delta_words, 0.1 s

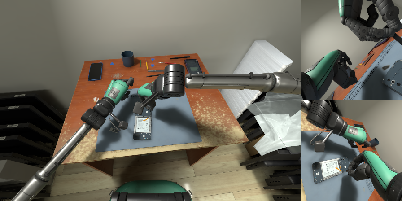R -6 413 280, 10 99 -1, -67 8 74, 0, tips 13 38 124, 21 48 122, 4 54 123, -9 33 67, -19 34 62. L -94 433 401, 26 63 73, -38 76 -52, 10, tips 17 -29 107, 18 -65 108, 6 -43 74, -10 -40 66, -21 -40 60. Base. Head 0 44. Camera 1258, 0 80 60, 100 0 0

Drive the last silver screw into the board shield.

R down 1 tipaway 0 open 1t498508497i500499500m501495498r500500500l501500500 L right 0 close 1t500500500i500501500m500500500r500500499l500500500 B500500500 E500500
